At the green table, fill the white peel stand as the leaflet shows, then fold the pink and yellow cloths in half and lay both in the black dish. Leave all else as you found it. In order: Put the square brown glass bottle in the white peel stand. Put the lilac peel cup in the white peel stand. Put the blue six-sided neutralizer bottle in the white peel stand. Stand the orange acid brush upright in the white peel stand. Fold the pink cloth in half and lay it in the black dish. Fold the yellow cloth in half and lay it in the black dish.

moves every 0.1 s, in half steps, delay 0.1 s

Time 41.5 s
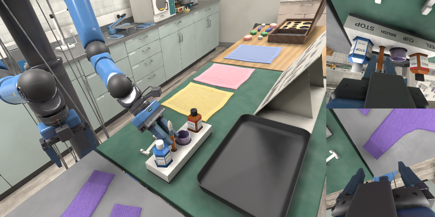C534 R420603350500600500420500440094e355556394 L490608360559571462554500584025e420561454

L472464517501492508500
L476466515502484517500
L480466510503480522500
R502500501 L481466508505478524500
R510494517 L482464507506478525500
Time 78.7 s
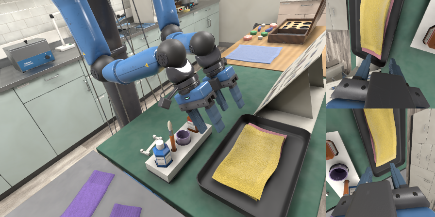C534 R519592355536588470568453443050e436565417 L542600386536588470432547557050e500561480

R430472527500498500500 L455448539
R432494511 L464460531
R447508500 L474472521
R472510497 L487486510
hold
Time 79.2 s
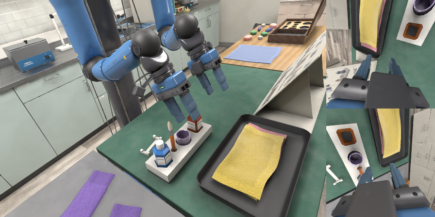C534 R504590358537588470568453444050e426566424 L533590393536588470432547556050e497563485

R501500498
hold
hold
hold
R499500502
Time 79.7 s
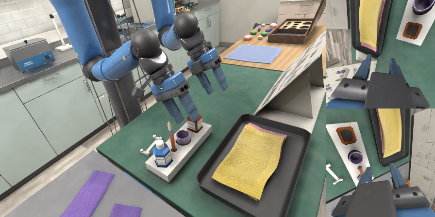C534 R504590358536588470568453444050e426566424 L534590393536588470432547557050e497563485

hold
hold
hold
hold
hold
